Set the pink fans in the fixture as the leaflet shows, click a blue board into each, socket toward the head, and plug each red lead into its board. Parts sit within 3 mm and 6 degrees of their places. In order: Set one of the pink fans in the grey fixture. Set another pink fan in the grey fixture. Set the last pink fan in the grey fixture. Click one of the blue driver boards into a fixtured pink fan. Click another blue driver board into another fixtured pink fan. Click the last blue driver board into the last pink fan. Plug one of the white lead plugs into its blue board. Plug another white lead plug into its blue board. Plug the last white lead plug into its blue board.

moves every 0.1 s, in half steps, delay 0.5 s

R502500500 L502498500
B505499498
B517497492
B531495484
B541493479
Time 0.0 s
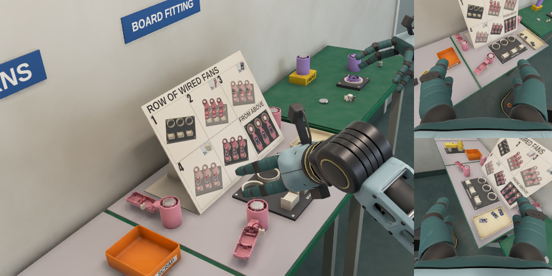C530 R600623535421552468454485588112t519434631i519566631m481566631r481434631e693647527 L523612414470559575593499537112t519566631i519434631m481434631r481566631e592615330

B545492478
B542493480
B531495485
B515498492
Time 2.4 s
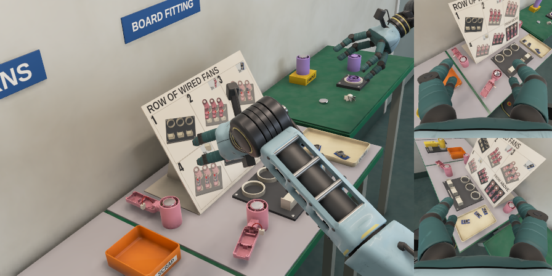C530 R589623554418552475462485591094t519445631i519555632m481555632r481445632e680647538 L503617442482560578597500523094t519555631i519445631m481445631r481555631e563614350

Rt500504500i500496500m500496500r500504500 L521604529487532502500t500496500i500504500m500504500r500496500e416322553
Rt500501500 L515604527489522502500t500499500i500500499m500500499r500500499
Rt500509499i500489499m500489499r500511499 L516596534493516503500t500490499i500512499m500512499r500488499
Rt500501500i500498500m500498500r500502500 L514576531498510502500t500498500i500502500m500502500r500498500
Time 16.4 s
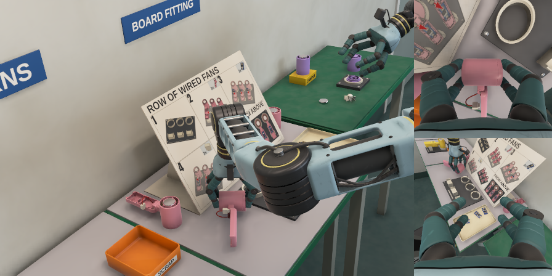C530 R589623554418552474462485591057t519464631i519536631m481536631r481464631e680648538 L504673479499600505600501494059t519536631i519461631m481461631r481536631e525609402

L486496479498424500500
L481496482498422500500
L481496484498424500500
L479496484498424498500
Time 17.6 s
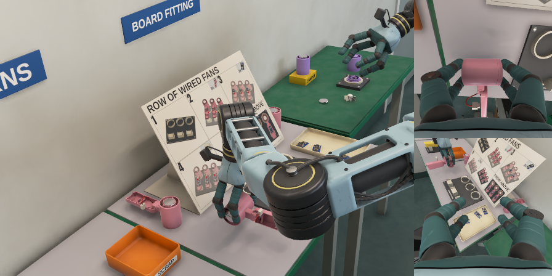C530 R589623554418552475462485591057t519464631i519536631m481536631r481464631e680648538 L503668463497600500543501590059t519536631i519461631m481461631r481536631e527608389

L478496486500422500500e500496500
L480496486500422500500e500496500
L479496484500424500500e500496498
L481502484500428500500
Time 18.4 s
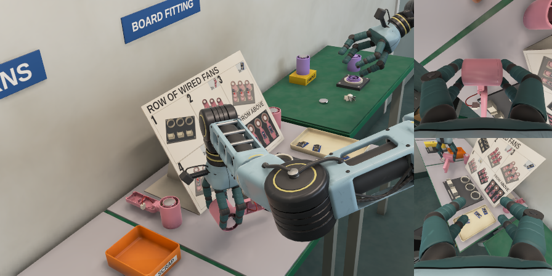C530 R589623554418552475462485591057t519464631i519536631m481536631r481464631e680647537 L496667458498600499452501587059t519536631i519461631m481461631r481536631e527608389

L500520498
hold
hold
hold
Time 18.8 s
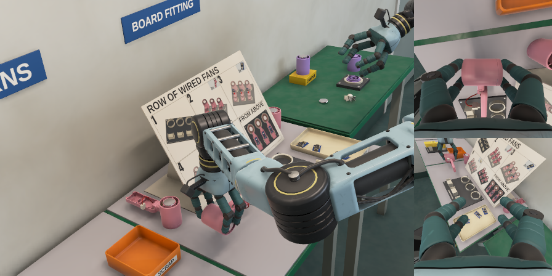C530 R589623554418552475462485591057t519464631i519536631m481536631r481464631e680647538 L493670456499600499425500566059t519536631i519461631m481461631r481536631e528609389

hold
hold
hold
L500504500498502502500
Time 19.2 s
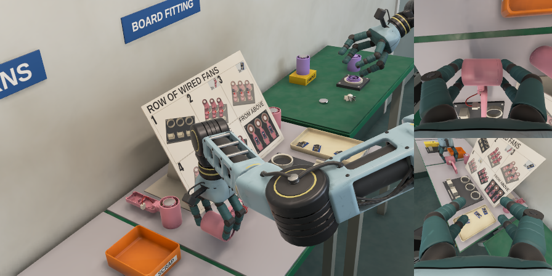C530 R589623554418552475462485591057t519464631i519536631m481536631r481464631e680647538 L492673456499600499423500564059t519536631i519461631m481461631r481536631e528610389

L498510502495502503500
L498518502495502503500
L500522500497502504500
L502524498
L502520498
L500512498
hold
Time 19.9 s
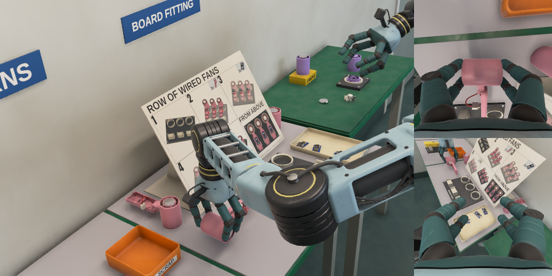C530 R589623554418552475462485591057t519464631i519536631m481536631r481464631e680647538 L492675456498600497424501565059t519536631i519461631m481461631r481536631e528611390

hold
Lt500490499i500517498m500516498r500485498
Lt500497500i500506500m500506500r500495500
Lt500501500i500499500m500499500r500501500
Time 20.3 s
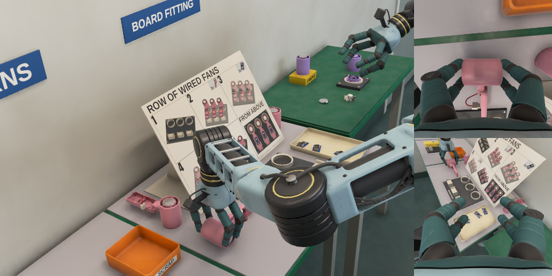C530 R589623554418552475462485591057t519464631i519536631m481536631r481464631e680647538 L492679456497600496425500566059t519536631i519461631m481461631r481536631e528612391

Lt500503500i500497500m500497500r500503500
Lt500505500i500495500m500495500r500505500
Lt500513500i500488500m500488500r500513500
L502500498t500510500i500491500m500492500r500510500
Li500496500m500496500
hold
L502498500e506520503
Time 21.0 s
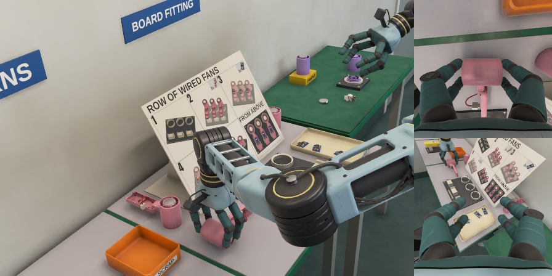C530 R589623554418552475462485591057t519464631i519536631m481536631r481464631e680647538 L492679456497600496425500566065t519539631i519458631m481458631r481539631e528612391

Le513542507
L502500500e523560507
Le526564513
Le529566518
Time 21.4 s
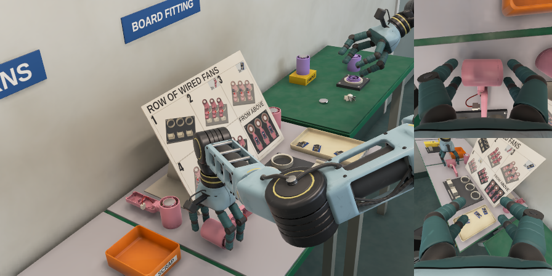C530 R589623554418552475462485591057t519464631i519536631m481536631r481464631e680647538 L492679456497600496425500566083t519549631i519450631m481451631r481549631e528612390

Le532566523
Le533566527
L502498498e531558528
L502486498e515528517
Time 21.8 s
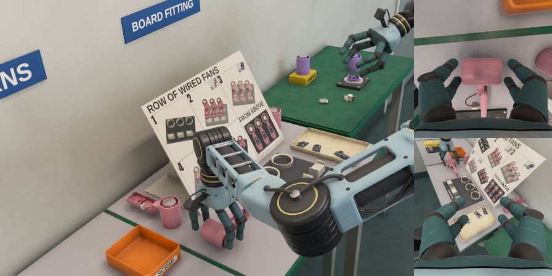C530 R589623554418552475462485591057t519464631i519536631m481536631r481464631e680647538 L492679456497600497425500566083t519549631i519450631m481451631r481549631e531621391

L502466498e497496506
L504440499497506504500
L504424499495516507500
L508430500487534514500
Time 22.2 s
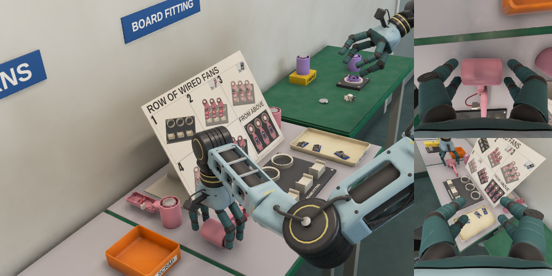C530 R589623554418552475462485591057t519464631i519536631m481536631r481464631e680647538 L492679456497600497425500566083t519549631i519450631m481451631r481549631e537632395

L509446498483548523500
L511464494482558529500
L514478492483562533500
L514486489485564534500
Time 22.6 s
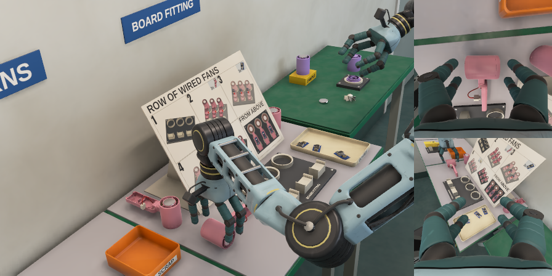C530 R589623554418552475462485591057t519464631i519536631m481536631r481464631e680647537 L492670456495600496427499568083t519549631i519450631m481451631r481549631e536630395

L517490487489564535500
L520492483493564535500
L522494480497564536500
L523496476501564537500
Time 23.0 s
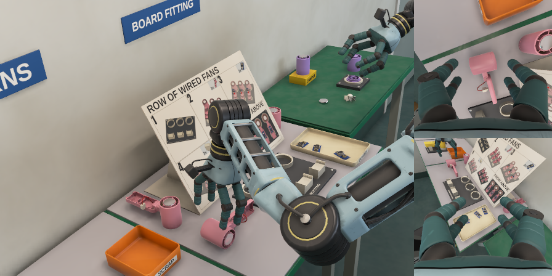C530 R589623554418552474462485591057t519464631i519536631m481536631r481464631e680647537 L493662455476597490453497588083t519549631i519450631m481451631r481549631e534626392

L523496474505564538500
L525500474507564536500
L527500475510560533500
L522500480508546524500
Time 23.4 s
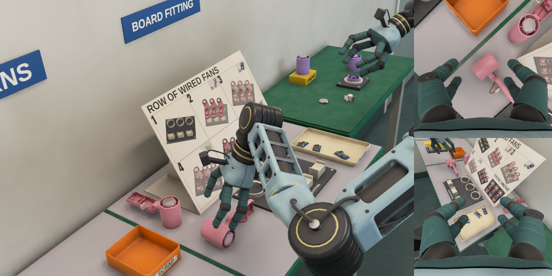C530 R589623554418552474462485591057t519464631i519536631m481536631r481464631e680647537 L496661453453588499491496600083t519549631i519450631m481451631r481549631e537622379

L515500487506530513500
L507500493505518507500
L505502495505512505500
L505500493505510505500
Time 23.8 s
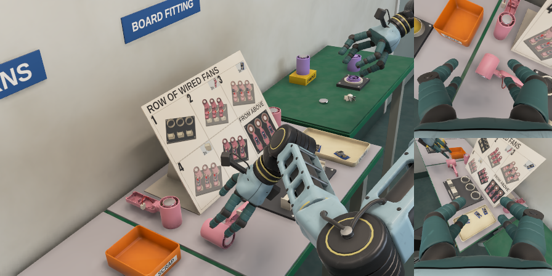C530 R589623554418552474462485591057t519464631i519536631m481536631r481464631e680647537 L499660449438575523530495595083t519549631i519450631m481451631r481549631e545611361

L507500493505510505500e515484485
L508500491503512505500e520490483
L509502496503514507500e523504484
L510500502505514507500e532524482
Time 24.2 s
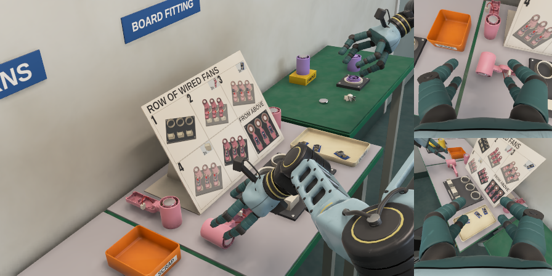C530 R589623554418552475462485591057t519464631i519536631m481536631r481464631e680647538 L501660448438570535545495589083t519549631i519450631m481451631r481549631e549602356

L509500498505512507500e545542480
L507510485505514507500e574566474
L509524477506520511500e597576474
L504534480506518511500e585572484
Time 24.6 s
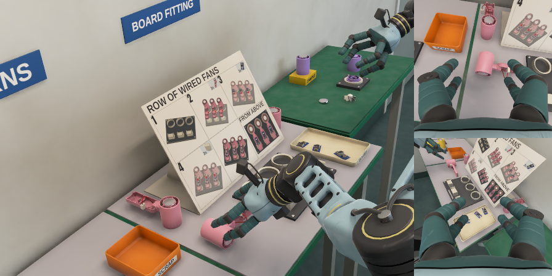C530 R589623554418552475462485591057t519464631i519536631m481536631r481464631e680647538 L503660447439567542552494585083t519549631i519450631m481451631r481549631e552600353

L495536493e551560502
L493528505e518544510
L495516507
hold
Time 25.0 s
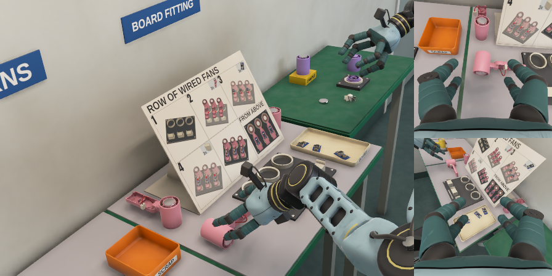C530 R589623554418552475462485591057t519464631i519536631m481536631r481464631e680647538 L504662447441563550560494579083t519549631i519450631m481451631r481549631e562610349

hold
hold
hold
hold
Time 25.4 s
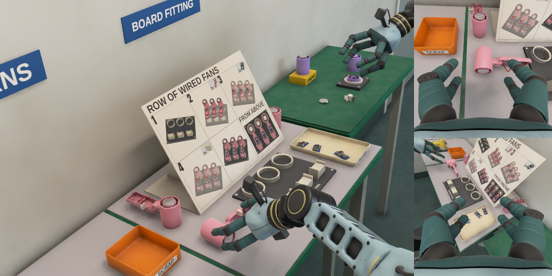C530 R589623554418552475462485591057t519464631i519536631m481536631r481464631e680647538 L503667446441560554564495577083t519549631i519450631m481451631r481549631e569619349

Lt500492500i500506500m500506500r500494500
Lt500487500i500511500m500511500r500489500
Lt500489500i500511500m500511500r500489500
Lt500495500i500504500m500504500r500496500
Lt500498500i500504500m500504500r500496500
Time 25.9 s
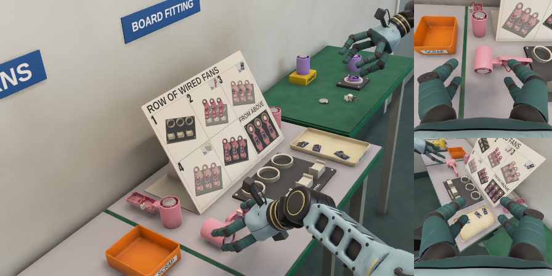C530 R589623554418552475462485591057t519464631i519536631m481536631r481464631e680648538 L503667446441560554564495577083t519549631i519450631m481451631r481549631e569619349

Lt500497500i500504500m500504500r500496500
Lt500492499i500511499m500511499r500489499
Lt500497500i500504500m500504500r500496500
Lt500503501i500499500m500499500r500501500
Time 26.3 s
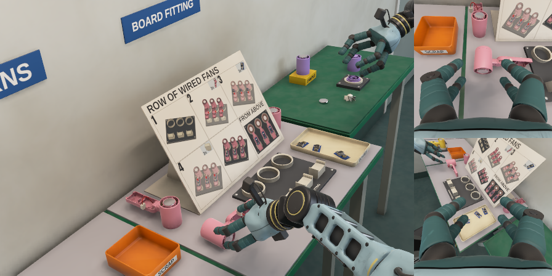C530 R589623554418552475462485591057t519464631i519536631m481536631r481464631e680648538 L503667446441560554564495577061t519537631i519460631m481460631r481539631e569619350

Lt500505501m500496500r500504500
Lt500503500
hold
hold
L495510507e500516508
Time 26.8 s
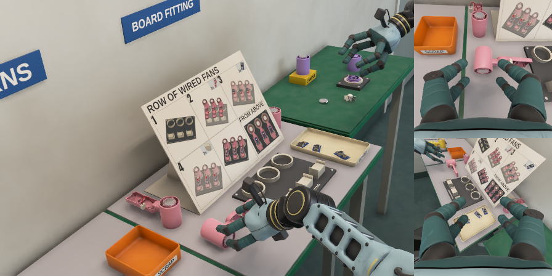C530 R589623554418552475462485591057t519464631i519536631m481536631r481464631e680648538 L503667446441560554564495577049t519532631i519467631m481467631r481533631e569619350

L487524514500502498500e500536518
L475540524e500560533
L472552529501504496500e496566540
L474550530
L481540523
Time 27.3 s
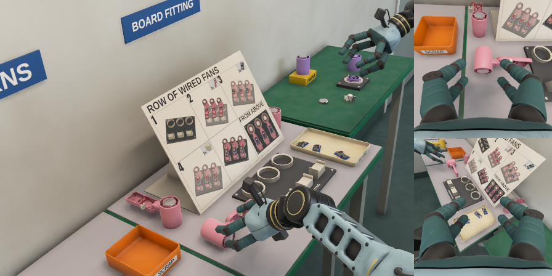C530 R589623554418552475462485591057t519464631i519536631m481536631r481464631e680647538 L503667446441560554564495577056t519536631i519464631m481464631r481536631e569619350

L489522512
hold
hold
hold
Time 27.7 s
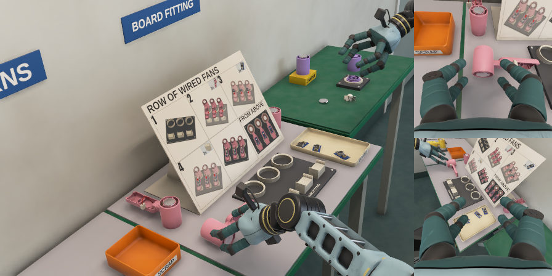C530 R589623554418552475462485591057t519464631i519536631m481536631r481464631e680647538 L499675450442561554565494576056t519536631i519464631m481464631r481536631e568630356

Lt500489500i500511500m500511500r500489500
Lt500496500i500505500m500505500r500495500
Lt500497500
Lt500495500i500506500m500505500r500495500
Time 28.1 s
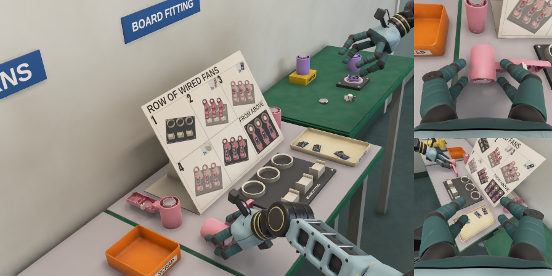C530 R589623554418552475462485591057t519464631i519536631m481536631r481464631e680647538 L497679453443561555565493575056t519536631i519464631m481464631r481536631e568632358

Lt500495500
Lt500495500m500502500r500499500
Lt500497499i500506498m500508498r500492498
Lt500493497i500512496m500514496r500485496
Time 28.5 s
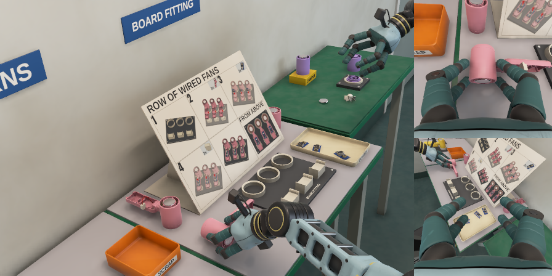C530 R589623554418552475462485591057t519464631i519536631m481536631r481464631e680648538 L497679453443561555565493575045t519531631i519469631m481469631r481531631e568632358

Li500512496m500515496
hold
L502490500t500495499
L502472500r500485497
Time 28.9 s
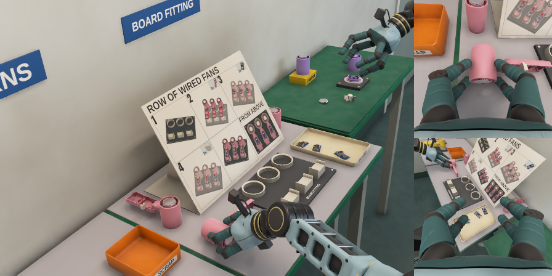C530 R589623554418552475462485591057t519464631i519536631m481536631r481464631e680648538 L497679452443561555565493575036t519526631i519474631m481471631r481530631e568632358

L504452509493508495500
L508438524485520483500
L513442539473532472500t500494499m500514496r500484496
L516456552462544464500t500493499i500512497m500516496r500482495
L521470561454552463500t500492498i500514496m500518495r500480494
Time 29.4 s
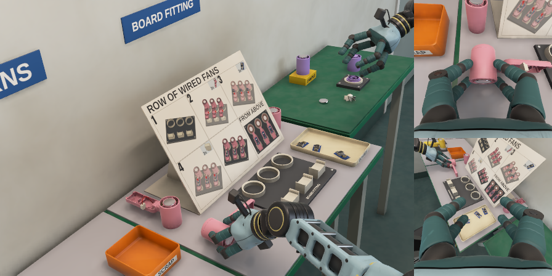C530 R589623554418552475462485591057t519464631i519536631m481536631r481464631e680648538 L497678453443561555565493575032t519524630i519476630m481472631r481529631e567632358

L525476568450556464500i500515496m500519495r500479494
L529478571447558469500
L529478571446558473500
L529480571443556479500
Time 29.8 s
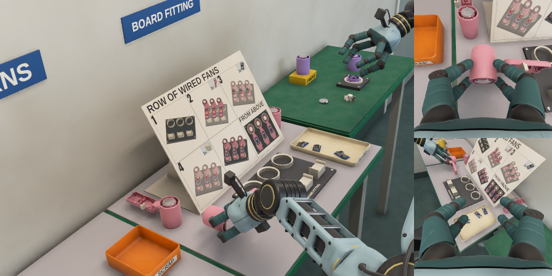C530 R589623554418552475462485591057t519464631i519536631m481536631r481464631e680648538 L498669457457573553573494568031t519524630i519476630m481472631r481529631e554624361

L529482571442556485500
L529482569440554492500e451454659
L529482569440554496500e460430653
L528482567440554503500e471410651
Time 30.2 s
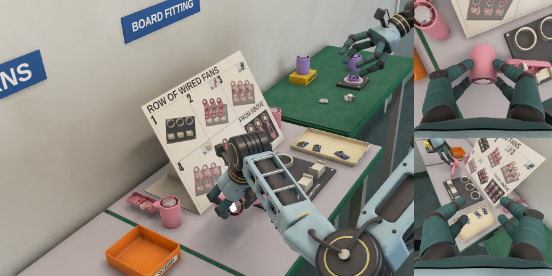C530 R589623554418552475462485591057t519464631i519536631m481536631r481464631e680648538 L503666468489593536590494543030t519523630i519477630m481472631r481528631e539629383

L526484564440554507500e491406649
L526484564443554511500e515412652
L529486563444554516500e540420652
L527490560447552520500e561436644
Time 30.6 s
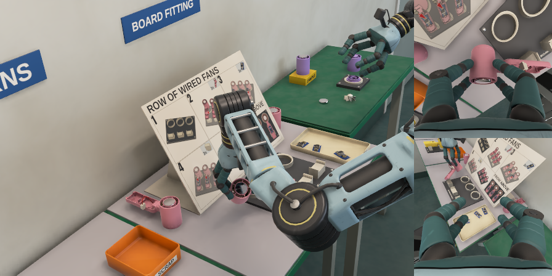C530 R589623554418552475462485591057t519464631i519536631m481536631r481464631e680647537 L508664480504600502599495512030t519523630i519477630m481472631r481528631e529622411

L524500554453548523500e575456627
L518512542466538520500e572482600
L513528525479526514500
L508530512491514506500
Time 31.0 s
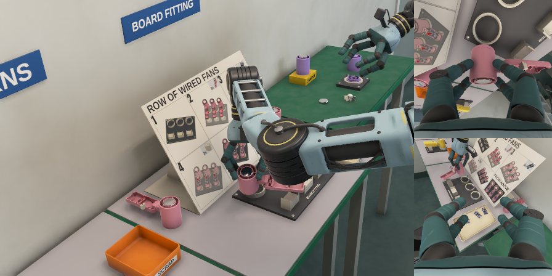C530 R589623554418552475462485591057t519464631i519536631m481536631r481464631e680647537 L513662491495594465598497479030t519523630i519477630m481472631r481528631e531606438

L504522501
hold
Lt499497499i501508498m501513497r500485496
hold
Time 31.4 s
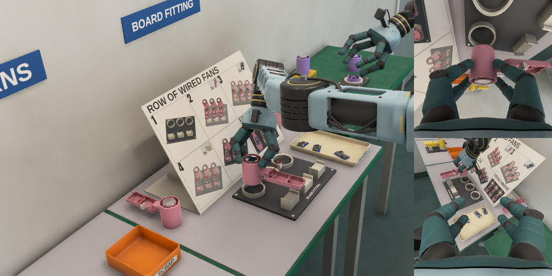C530 R589623554418552475462485591057t519464631i519536631m481536631r481464631e680647538 L516662500472579446589500454030t519523630i519477630m481472631r481528631e543601457

hold
hold
hold
hold
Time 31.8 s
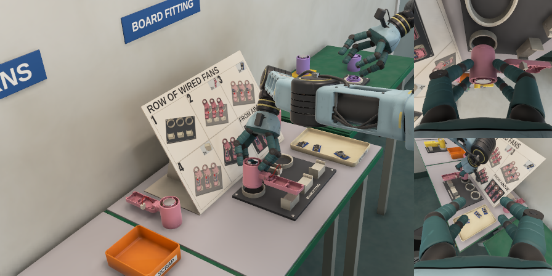C530 R589623554418552475462485591057t519464631i519536631m481536631r481464631e680647537 L516666501469577445587500450030t519523630i519477630m481472631r481528631e545603458

hold
L501500496
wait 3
L501504496505498497500
L500510498509496494500
L498516498
L499522496505498497500
L501524496
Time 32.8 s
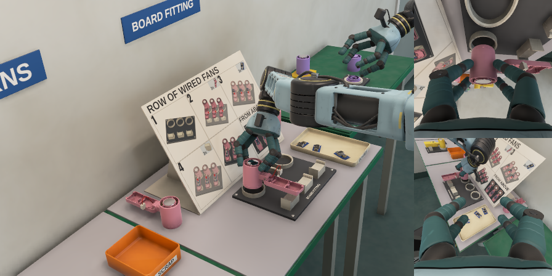C530 R589623554418552475462485591057t519464631i519536631m481536631r481464631e680647537 L516666501469577445587500450031t519524630i519477630m481472631r481529631e545603458

L501522496t500495499i500510497m500515496r500482495
L501518496t500493498i500512496m500517495r500481494
Lt500492498i500514495m500520494r500479493
hold
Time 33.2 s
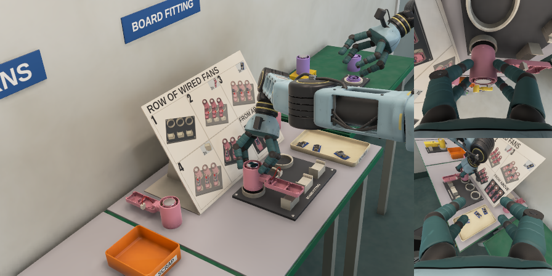C530 R589623554418552475462485591057t519464631i519536631m481536631r481464631e680647537 L516669501472580447588499452031t519524630i519477630m481472631r481529631e544604457

Li500514496r500479494
hold
Lt500494499i500510497m500515496r500484496
Lt500498500i500503499m500505499r500495499
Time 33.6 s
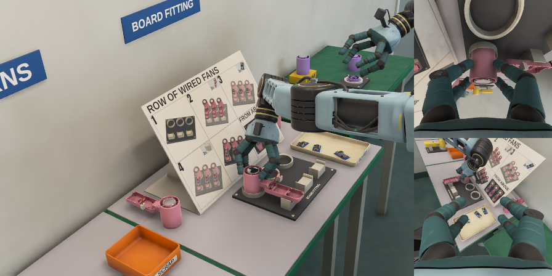C530 R589623554418552475462485591057t519464631i519536631m481536631r481464631e680647537 L516672501472580447588499452030t519524630i519477630m481472631r481528631e545606457

Lt500501500i500499500m500499500r500501500
Lt500503500i500497500m500497500r500503500
Lt500505500i500495500m500495500r500505500
Lt500512501i500488501m500491500r500509500
Lt500510501m500493500r500507500
Lm500497500r500502500
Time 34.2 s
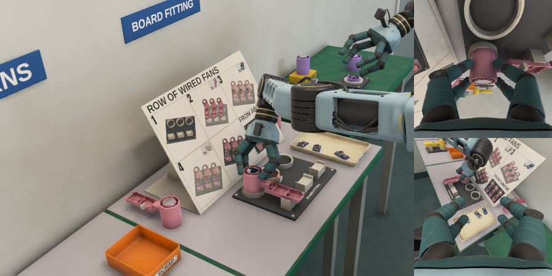C530 R589623554418552475462485591057t519464631i519536631m481536631r481464631e680647537 L516672501472580448588499452032t519524630i519476630m481472631r481529631e545606457

Li500497500
hold
R498500500 L500496498
R489506506501498496500 L504486503
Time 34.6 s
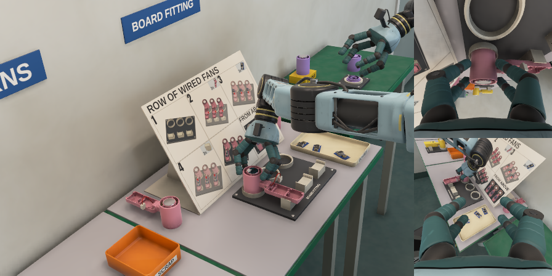C530 R589623554418552475462485591057t519464631i519536631m481536631r481464631e680647537 L516673501472580447588499452052t519535631i519467631m481464631r481537631e545606457

R474516517503496493500 L507470507
R452530536505494485500 L511444514504498499500
R431542550506492481500 L510426512509494496500
R412552564507490475500 L501422484525484489500e439444445
R400560572510490471500 L490432449540472481500e406444386
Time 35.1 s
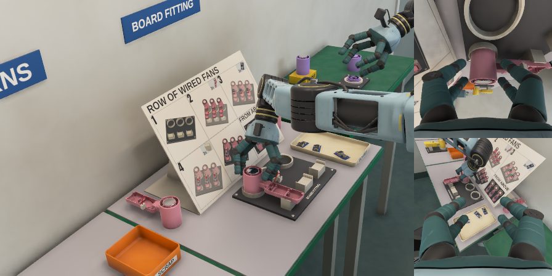C530 R589623554418552474462485591057t519464631i519536631m481536631r481464631e680647538 L516672501472580447588499452056t519536631i519464631m481463631r481537631e545605458

R393564579510490467500 L481448419555464478500
R393566581511492465500e385446575 L480462406561460477500
R394566583509494465500e362458550 L480472402563460480500
R397568580508494467500e348468527 L484478405562460484500
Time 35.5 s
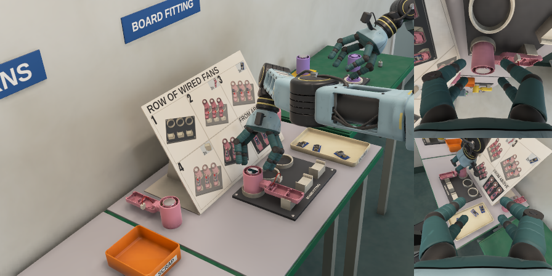C530 R578631563426561471455487588057t519464631i519536631m481536631r481464631e675641552 L518661503476584451589500455056t519537631i519464631m481463631r481537631e541599455

R405568567508494471500 L484482405563460488500e495524297
R419568547507496477500 L482484405565460492500e523530301
R442560523507498485500 L482484405564460496500e546520305
R466546506 L482484405565460500500
